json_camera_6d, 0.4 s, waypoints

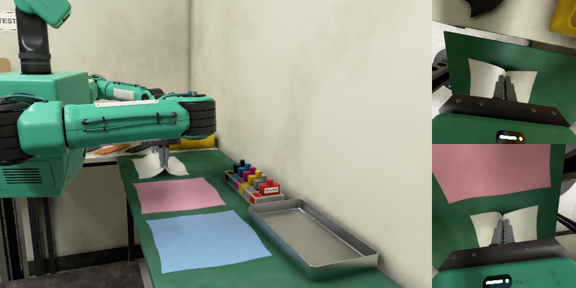R -183 69 1259, -2 97 25, -94 6 -32, 3. L -246 23 1437, -1 97 25, 94 -7 32, 3. Base. Camera 428, 2 -97 -25
{"right": {"position": [-0.183, 0.069, 1.259], "rotation": [0.327, 0.247, -0.912, -0.945, 0.063, -0.322], "gripper": 0.003}, "left": {"position": [-0.246, 0.023, 1.437], "rotation": [-0.330, -0.245, 0.912, 0.944, -0.071, 0.322], "gripper": 0.003}, "base": [0.000, 0.000, 0.000]}

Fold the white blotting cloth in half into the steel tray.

{"right": {"position": [-0.182, 0.024, 1.249], "rotation": [0.327, 0.246, -0.912, -0.945, 0.062, -0.322], "gripper": 0.001}, "left": {"position": [-0.245, -0.021, 1.426], "rotation": [-0.329, -0.245, 0.912, 0.944, -0.061, 0.324], "gripper": 0.001}, "base": [0.000, 0.000, 0.000]}
